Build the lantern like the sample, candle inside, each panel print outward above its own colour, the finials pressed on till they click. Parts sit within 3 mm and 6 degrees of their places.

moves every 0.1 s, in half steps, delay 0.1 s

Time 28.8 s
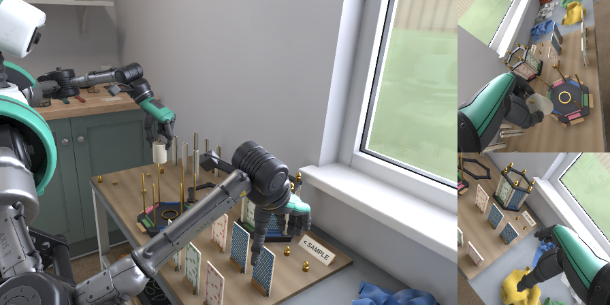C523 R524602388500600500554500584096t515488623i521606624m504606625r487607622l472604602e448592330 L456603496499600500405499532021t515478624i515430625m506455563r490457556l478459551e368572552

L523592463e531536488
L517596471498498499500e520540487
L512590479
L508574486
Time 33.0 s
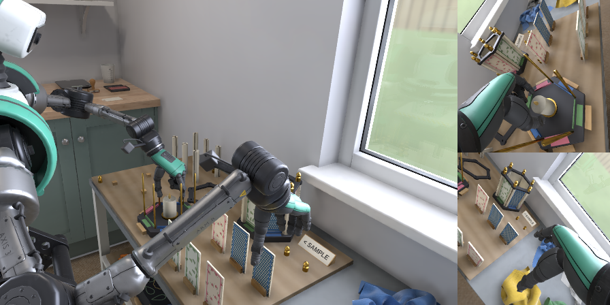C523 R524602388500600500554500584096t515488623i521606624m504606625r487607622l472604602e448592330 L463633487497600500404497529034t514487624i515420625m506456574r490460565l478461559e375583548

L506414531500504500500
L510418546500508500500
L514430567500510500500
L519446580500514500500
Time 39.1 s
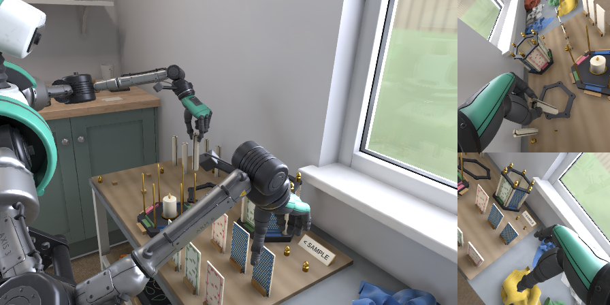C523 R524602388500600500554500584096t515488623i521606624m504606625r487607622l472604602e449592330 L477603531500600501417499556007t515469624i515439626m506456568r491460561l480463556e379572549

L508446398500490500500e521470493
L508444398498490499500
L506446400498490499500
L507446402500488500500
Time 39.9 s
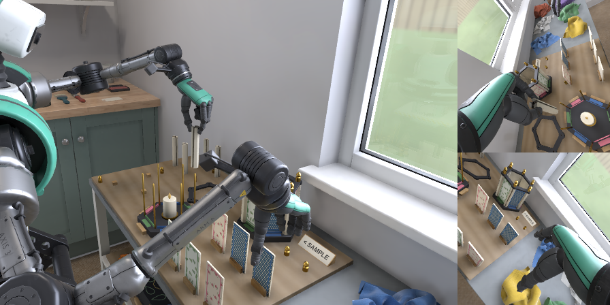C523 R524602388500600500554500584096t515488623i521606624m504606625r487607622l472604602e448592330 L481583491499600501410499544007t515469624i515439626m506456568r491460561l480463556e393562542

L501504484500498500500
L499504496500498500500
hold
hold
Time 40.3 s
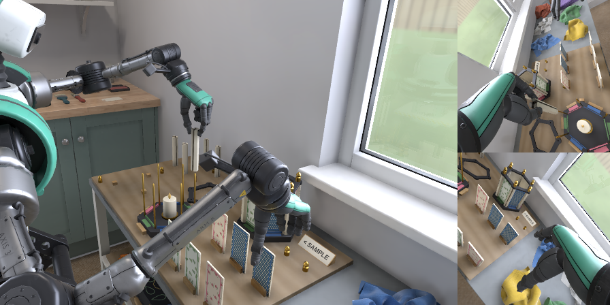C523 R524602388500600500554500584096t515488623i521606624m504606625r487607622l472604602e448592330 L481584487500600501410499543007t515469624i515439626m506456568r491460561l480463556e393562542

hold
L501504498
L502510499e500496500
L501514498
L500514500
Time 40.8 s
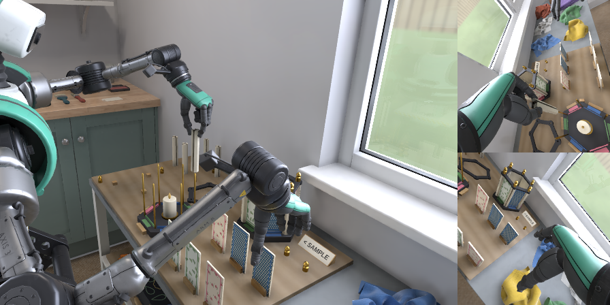C523 R524602388500600500554500584096t515488623i521606624m504606625r487607622l472604602e448592330 L481585487499600501410499543007t515469624i515439626m506456568r491460561l480463556e394562542

L500512500
L500508500
L500504500
hold
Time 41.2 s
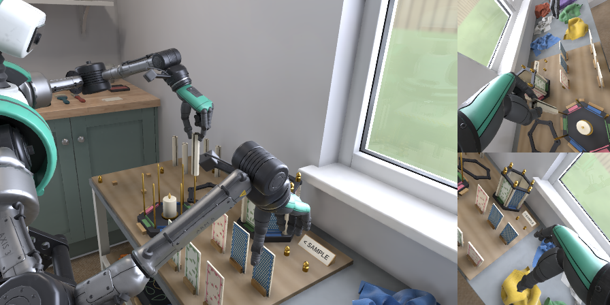C523 R524602388500600500554500584096t515488623i521606624m504606625r487607622l472604602e448592330 L481587487500600501410499543007t515469624i515439626m506456568r491460561l480463556e393563542

hold
hold
L498510499
L496524499499498498500
L496548501
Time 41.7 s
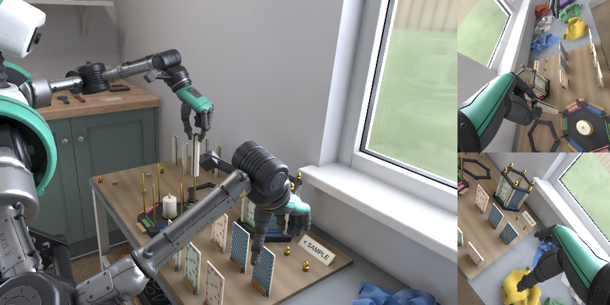C523 R524602388500600500554500584096t515488623i521606624m504606625r487607622l472604602e448592330 L481588487500600501410499543007t515469624i515439626m506456568r491460561l480463556e393563542

L498566501499498498500
L498584501
L498590499
L498590499e491532502
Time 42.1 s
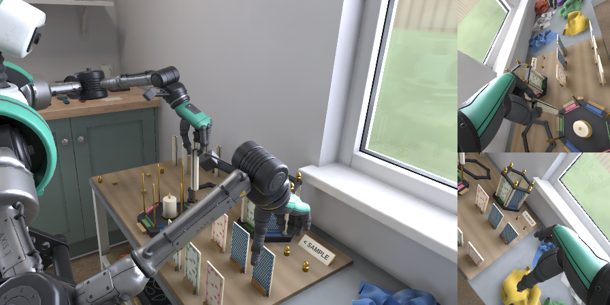C523 R524602388500600500554500584096t515488623i521606624m504606625r487607622l472604602e448592330 L481601487501600500409501541007t515469624i515439626m506456568r491460561l480463556e390570543

L498582499
L498562499
L498542499
L498524499
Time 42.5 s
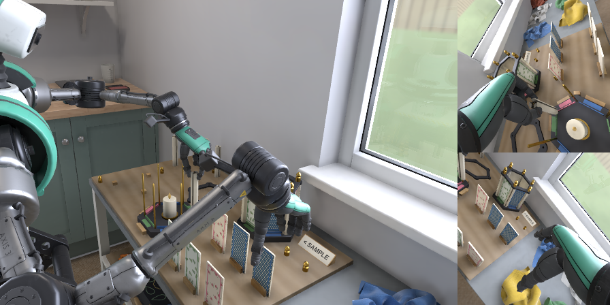C523 R524602388500600500554500584096t515488623i521606624m504606625r487607622l472604602e449592330 L481618487501600500409501541007t515469624i515439626m506456568r491460561l480463556e389576544

L498514499
hold
hold
hold
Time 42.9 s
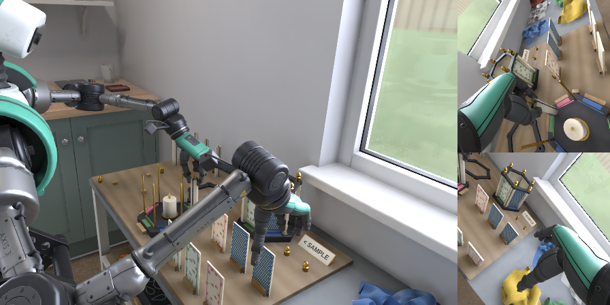C523 R524602388500600500554500584096t515488623i521606624m504606625r487607622l472604602e449592330 L481622487501600500409501541007t515469624i515439626m506456568r491460561l480463556e388578543

Lt501490497i502510497l500501501
Lt500501500i500501500l500500501
Li500499500l500499500
Lt500502500i499499500l500499500
Li500498500
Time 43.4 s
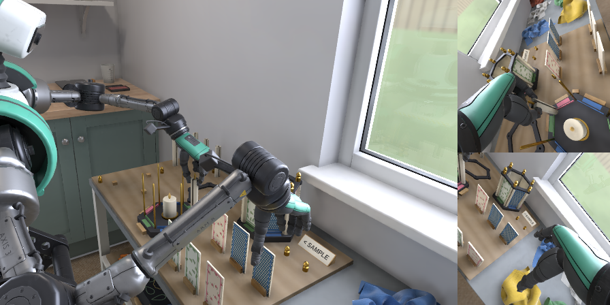C523 R524602388500600500554500584096t515488623i521606624m504606625r487607622l472604602e449592330 L481622487501600500409501541009t514471624i515437626m506456568r491460561l480463557e388578543

Lt501503500i500498500
Lt501508500i500490499m500500502r500500502l500500501
Lt501506500i500492499
Lt500504500m500500502
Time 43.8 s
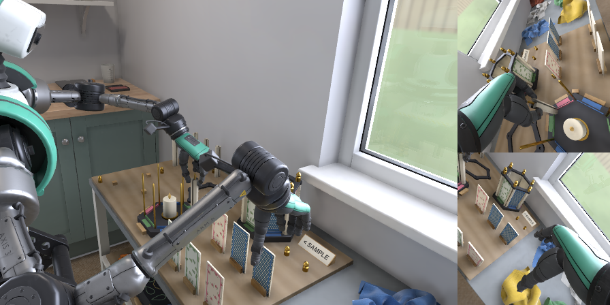C523 R524602388500600500554500584096t515488623i521606624m504606625r487607622l472604602e449592330 L481622487501600500409501541017t515476624i515432626m506456569r491460562l479463557e388578543

Li500499500m500500502r500500502l500499501
L500496500m500501504
L500494500r500500502
L499482502m500500502r499500502l500499501
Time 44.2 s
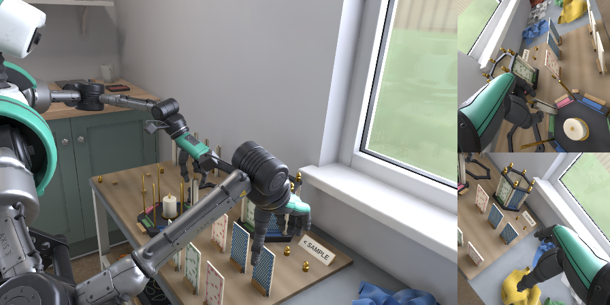C523 R524602388500600500554500584096t515488623i521606624m504606625r487607622l472604602e449592330 L481622487501600500409501541021t515478624i515428625m507457572r491460564l479462558e388578543

L498468506m500500501
L496454520500496500500
L492448541500494500500r500500501l500500501
L487452567500492500500
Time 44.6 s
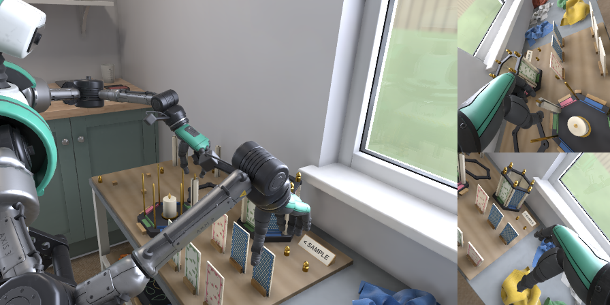C523 R524602388500600500554500584096t515488623i521606624m504606625r487607622l472604602e449592330 L480614490501600500408501540021t515478624i515428625m507457574r490460565l479461559e387576544

L482468591499488502500e454478524
L480484605499486502500
L478498612502486501500
L478506612502484501500
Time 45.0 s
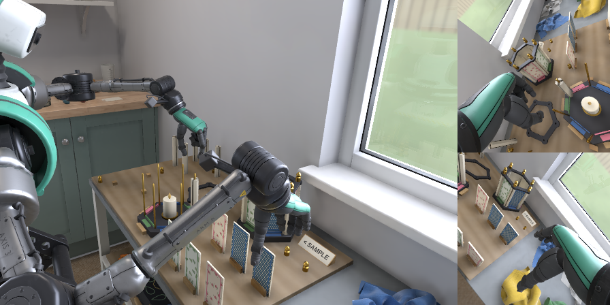C523 R524602388500600500554500584096t515488623i521606624m504606625r487607622l472604602e449592330 L476609509501600500405501532021t515478624i515428625m507457574r490460566l479461560e378572549

L478510612500484500500
L478510612500486500500
L478510612502486501500
L478508612502484501500e465492507
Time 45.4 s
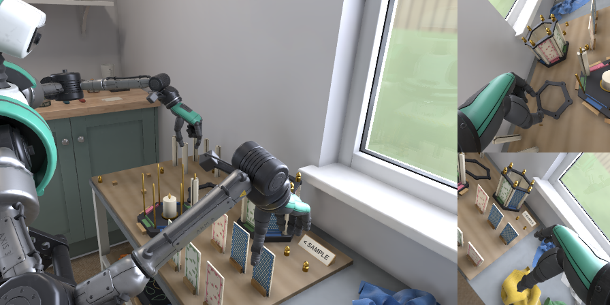C523 R524602388500600500554500584096t515488623i521606624m504606625r487607622l472604602e448592330 L471611533501600500402501521021t515478624i515428625m507457574r490460566l479461560e367573552

L478510612499484502500e472494504
L479510610500484500500e476496504
L480512607502486501500
L481516594502488501500
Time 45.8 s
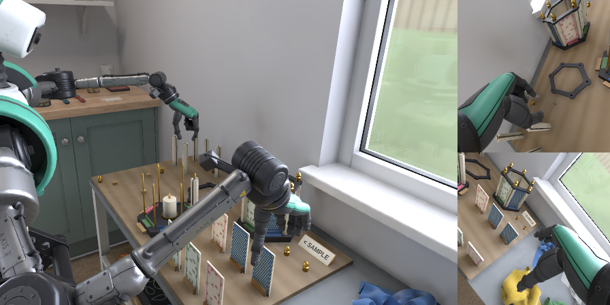C523 R524602388500600500554500584096t515488623i521606624m504606625r487607622l472604602e449592330 L466613559500600501400500509021t515478624i515428625m507457574r490460566l479461560e359572553

L485524575500490500500
L490526549500492500500
L495522524
L498514506
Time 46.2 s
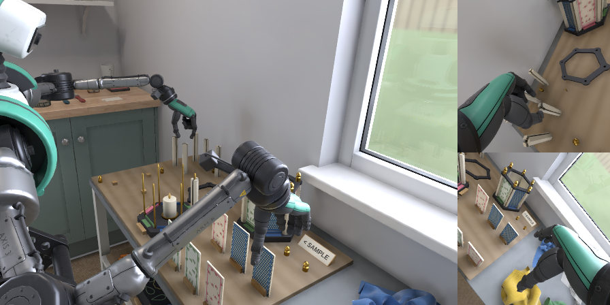C523 R524601388500600500554500584096t515488623i521606624m504606625r487607622l472604602e449592330 L464618571500600500400500503021t515478624i515428625m507457574r490460566l479461560e359573553

L499506502
L500500500
hold
hold
hold
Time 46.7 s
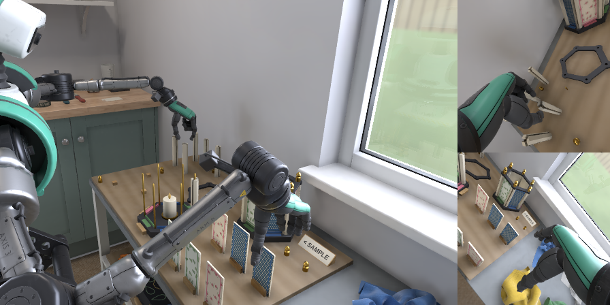C523 R524602388500600500554500584096t515488623i521606624m504606625r487607622l472604602e449592330 L464619571500600501400500503021t515478624i515428625m507457574r490460566l479461560e359574553

L499518502t500498500i500502500
L499536502t500496500i500505500
L499542502t500496500
L500532500t500496500i500505500
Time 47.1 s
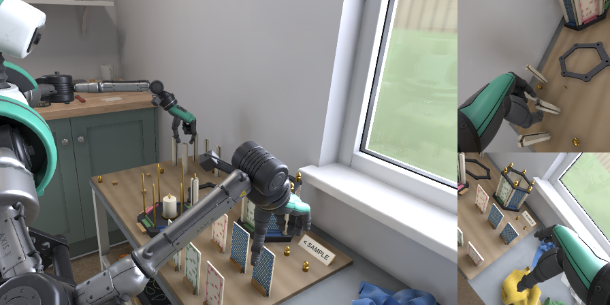C523 R524602388500600500554500584096t515488623i521606624m504606625r487607622l472604602e449592330 L463625571500600501400500503016t515475624i515432625m507457574r490460566l479461560e359576553

L500518500t500496500i500505500
L498506499i500505500
Lt500497500i500505500
Lt499496500i500505500
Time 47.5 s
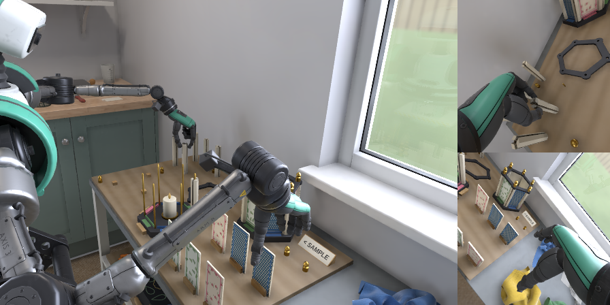C523 R524602388500600500554500584096t515488623i521606624m504606625r487607622l472604602e449592330 L463627571500600501400500503010t515472624i515437626m507457574r490460566l479461560e359576553

Lt499500500i500501500
Lt500493498i501507497m500500499r500500499l500500499
Lt502487496i503514495m500500497r500500497l501500497
Lt502481494i503518493
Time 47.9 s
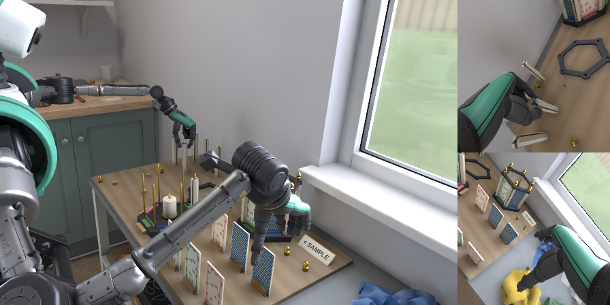C523 R524602388500600500554500584096t515488623i521606624m504606625r487607622l472604602e449592330 L463627571500600501400500503008t515471624i516439625m507457574r490460566l478461559e359576553

Lm500500497r500500497
Lm500500497r500500497l501499497
Lm500500497
Lm500500497r500500497
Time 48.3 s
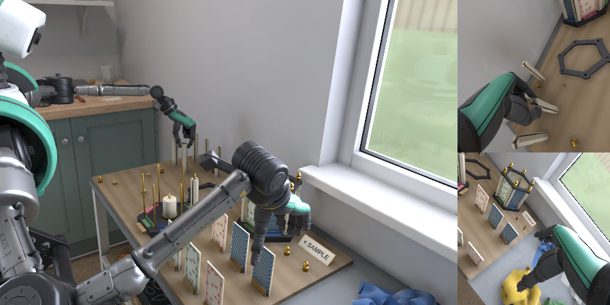C523 R524602388500600500554500584096t515488623i521606624m504606625r487607622l472604602e449592330 L463627571500600501400500503007t515470624i516439625m507457570r490460562l479461556e359576553

Lm500500497r500499497l500500498
hold
Lt503483494m500500497r500499497l500500498
Li503517494l501501502
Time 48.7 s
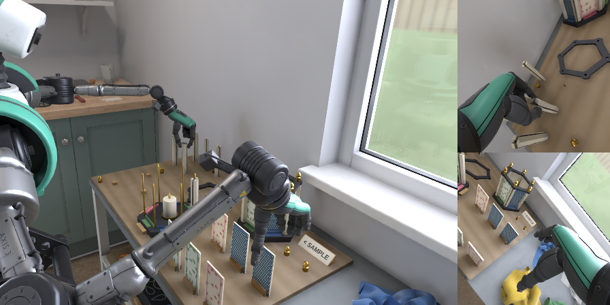C523 R524602388500600500554500584096t515488623i521606624m504606625r487607622l472604602e449592330 L463627571500600501400500503007t515470624i516439625m507457566r490459559l479460553e359576553

hold
Lt502483495
Lt501483495l501501502
hold
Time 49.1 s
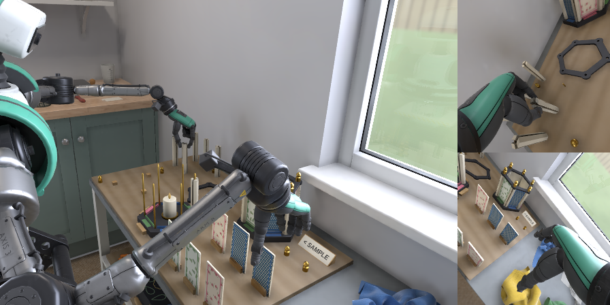C523 R524602388500600500554500584096t515488623i521606624m504606625r487607622l472604602e449592330 L463627571500600501400500503007t516470624i516439625m507457565r490459557l479461555e359576553

hold
hold
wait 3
L500492500
L500482500
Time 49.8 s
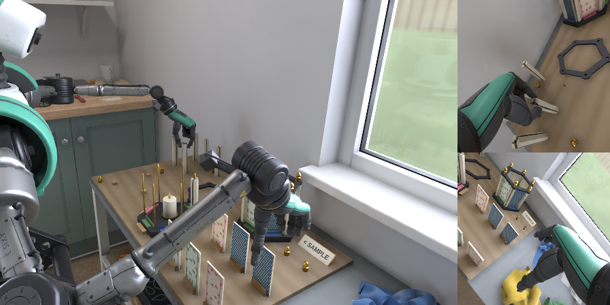C523 R524602388500600500554500584096t515488623i521606624m504606625r487607622l472604602e449592330 L463627571500600501400500503007t515470624i516439625m507457565r490459557l480462556e359576553

L501466498
L500456494500502500500
L502446480499504502500e501478502
L505442462499506502500
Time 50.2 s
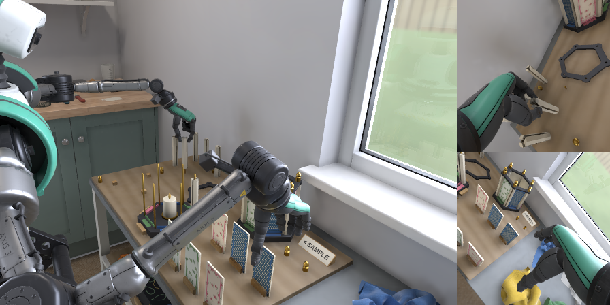C523 R524602388500600500554500584096t515488623i521606624m504606625r487607622l472604602e449592330 L463620570500600501400500504007t515470624i516439625m507457565r490459557l480462556e359575553

L505444439500510500500
L508446423500514500500
L508448413500516500500
L508448409500516500500
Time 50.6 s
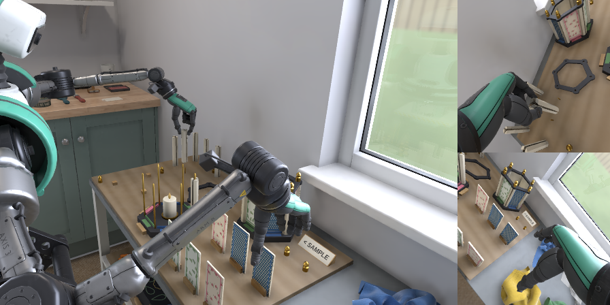C523 R524602388500600500554500584096t515488623i521606624m504606625r487607622l472604602e449592330 L465608557500600501401500512007t515470624i516439625m507457565r490459557l480462556e359571553

L508450407499516502500
L510450407499516502500e526482497
L510450407498516499500
L508450407498516499500
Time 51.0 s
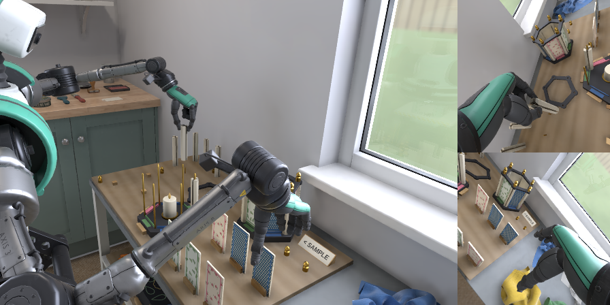C523 R524601388500600500554500584096t515488623i521606624m504606625r487607622l472604602e448591330 L467596535500600501403500525007t515470624i516439625m507457565r490459557l480462556e364567553

L506450406499516502500
L508450409499516502500
L510454409500516500500
L508458413498514499500e541480489
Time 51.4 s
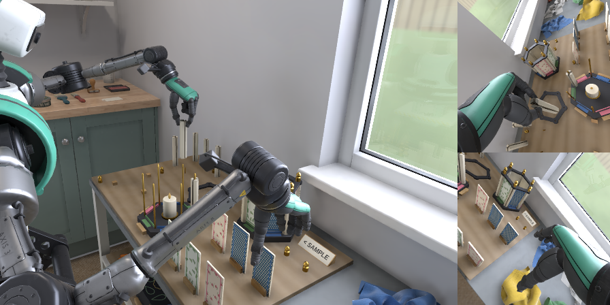C523 R524602388500600500554500584096t515488623i521606624m504606625r487607622l472604602e448592330 L469587518499600501406499535007t515470624i516439625m507457565r490459557l480462556e371565552

L506470429498512499500
L505486447500510500500
L503498470
L500504485
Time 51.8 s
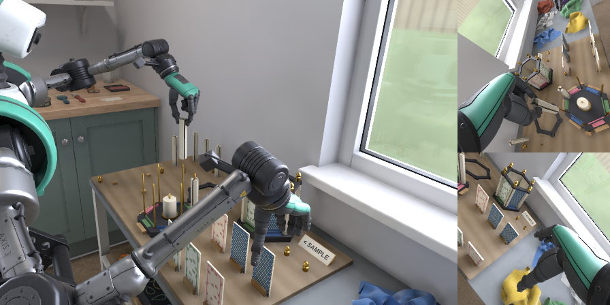C523 R524602388500600500554500584096t515488623i521606624m504606625r487607622l472604602e449592330 L471582504499600501410499543007t515470624i516439625m507457565r490459557l480462556e378562549

hold
hold
hold
L500504500
L500510500
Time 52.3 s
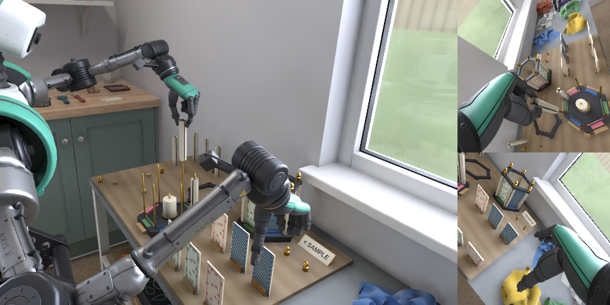C523 R524602388500600500554500584096t515488623i521606624m504606625r487607622l472604602e448592330 L471583503500600501409499543007t515470624i516439625m507457565r490459557l480462556e379562549

L500514500
L499516502
L500516500
L500514500
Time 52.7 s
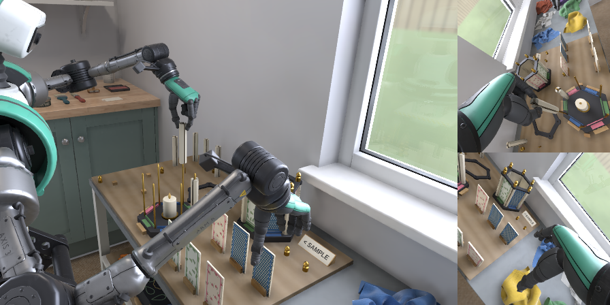C523 R524602388500600500554500584096t515488623i521606624m504606625r487607622l472604602e448592330 L471586503499600501409499542007t515470624i516439625m507457565r490459557l480462556e379563549

L500510500
L500508500
hold
hold
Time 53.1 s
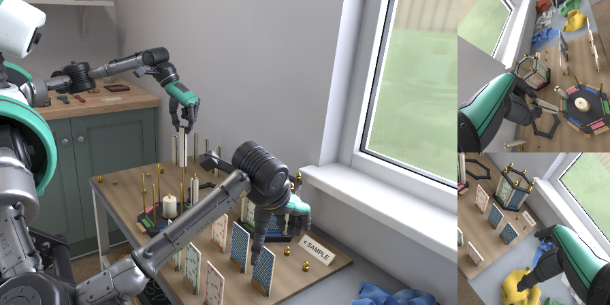C523 R524602388500600500554500584096t515488623i521606624m504606625r487607622l472604602e448592330 L471588503499600501409499542007t515470624i516439625m507457565r490459557l480462556e378565549

hold
hold
L498510499
L498524499500498500500
L498546499500496500500
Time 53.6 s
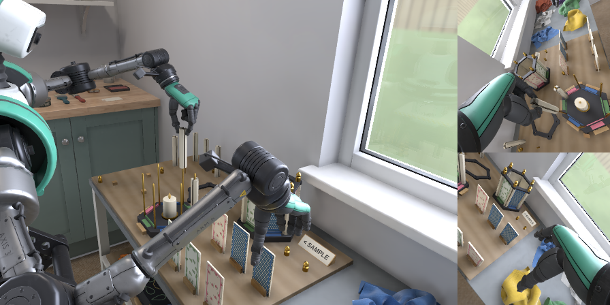C523 R524602388500600500554500584096t515488623i521606624m504606625r487607622l472604602e448592330 L471590503499600501409499542007t515470624i516439625m507457565r490459557l480462556e378565549

L498566499
L498584499500498500500e484526504
L498590499e487528502
L498588499e487532501
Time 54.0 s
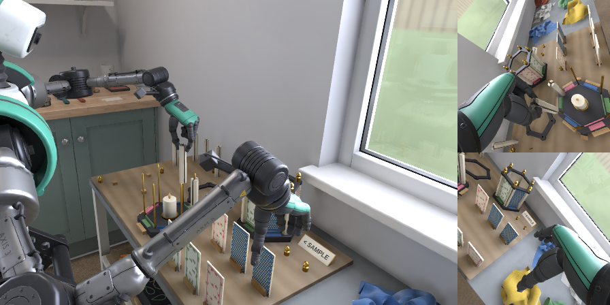C523 R524601388500600500554500584096t515488623i521606624m504606625r487607622l472604602e448592330 L471605503499600501408499540007t515470624i516439625m507457565r490459557l480462556e376570550

L498582499e490532499
L499562498e494520498
L499544498
L499524498
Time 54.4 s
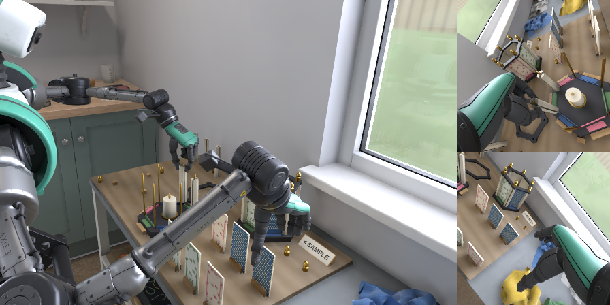C523 R524602388500600500554500584096t515488623i521606624m504606625r487607622l472604602e448592330 L471620503499600501408499540007t514469624i516439625m507457565r490459557l480462556e374575550

L498512499
L498504499
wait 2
Lt501491498i501509498l500501501
Lt501500500i500501500l500500501
Lt500501500i500499500l500499500
Lt500502500i500499500l500499500
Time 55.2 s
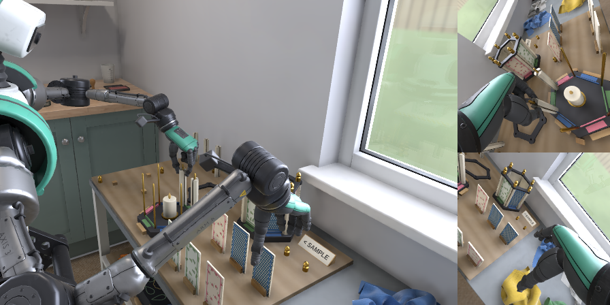C523 R524602388500600500554500584096t515488623i521606624m504606625r487607622l472604602e448592330 L470623503499600501408499540008t514470624i515438626m507457565r490459557l479463557e374577550

Lt500502500i500498500
Lt500503500i500498500l501500500
Lt501506500i500492499m500500502r500500502l501500501
Lt501505500r500499504l500500502
Li500494500m500500507r500501506l500499503
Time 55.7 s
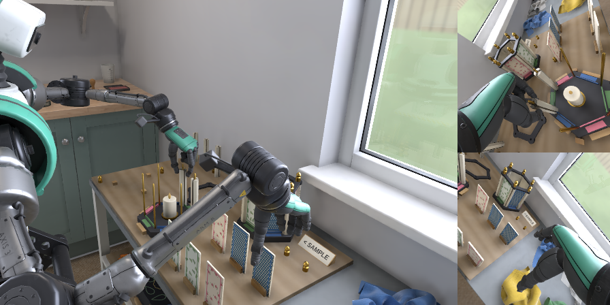C523 R524602388500600500554500584096t515488623i521606624m504606625r487607622l472604602e448592330 L470623503499600501408499540018t514476624i515431625m507457566r490459559l479462557e374577550

Lr500501503
L500498500m499500506r500500502
L500496500m499500504r500500502
L500488500
